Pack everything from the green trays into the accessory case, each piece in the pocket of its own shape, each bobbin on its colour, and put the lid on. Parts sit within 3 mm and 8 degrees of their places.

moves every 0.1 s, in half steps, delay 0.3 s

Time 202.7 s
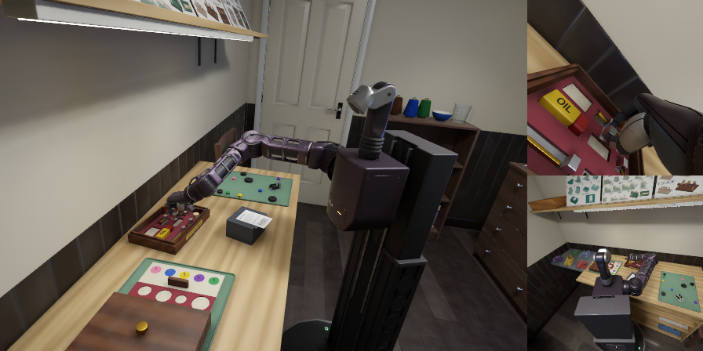C524 R430658485484597520406479528003t513529604i514549605m505538552r492536547l482535542e498595521

R503502499
Rt502510497i501490496
R503500499
hold
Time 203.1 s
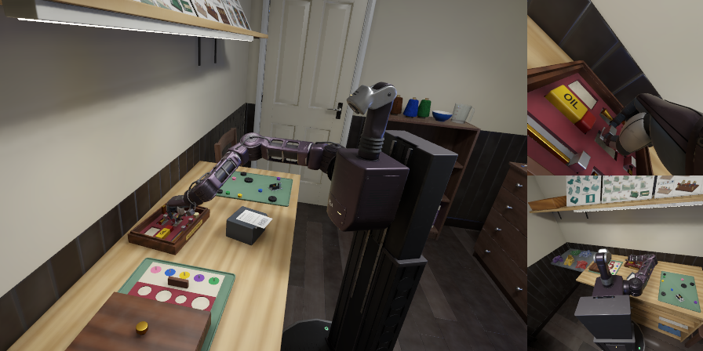C524 R430661485484597520406479528003t513529604i514549605m505538552r492536547l482535542e497597520

hold
hold
R503504499502504501500
R504508501500506500500
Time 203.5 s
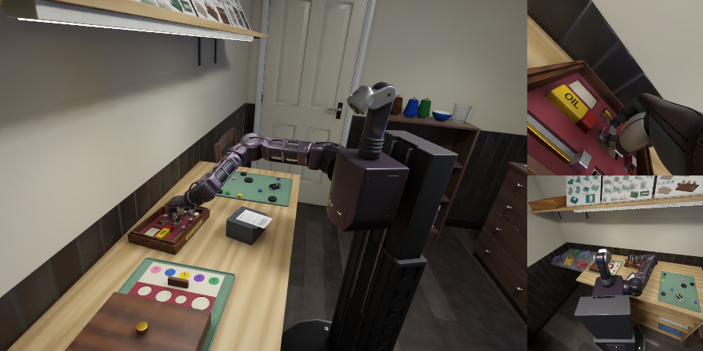C524 R430661485484597520406479528003t513528604i513549605m505538552r492536547l482535542e497597520

R504510501500506500500
R503506499
R504502495
R505500491
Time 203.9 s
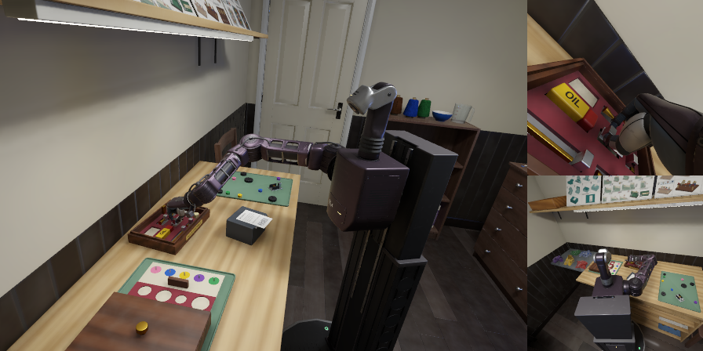C524 R430662485485597520407479530003t514528604i513549605m505538552r492536547l482535542e497598520

hold
hold
R501500498493500496500
R499502502485500489500
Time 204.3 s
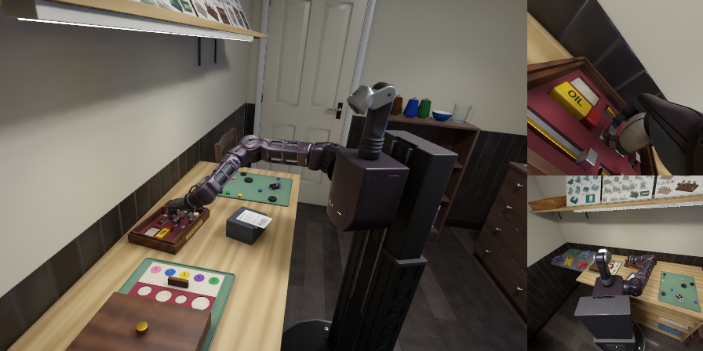C524 R431663484485597520407479531003t513528604i513549605m505538552r492536547l482535542e497598519

R498504506480500485500
R497504508478500484500
R497504508479500487500
R498502506482500490500
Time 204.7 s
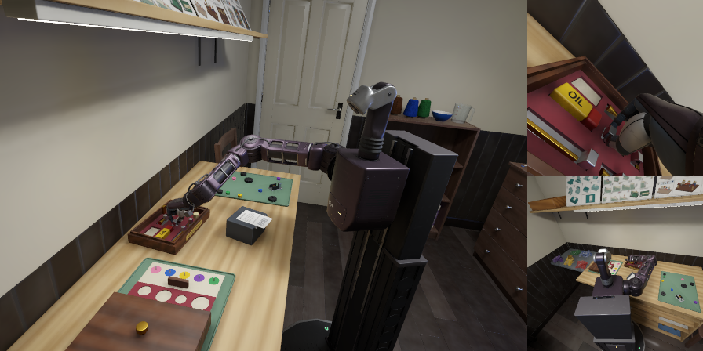C524 R430664484490598514406486532003t513529604i513549605m505538552r492536547l482535542e497599520

R501500504489500494500
hold
hold
hold
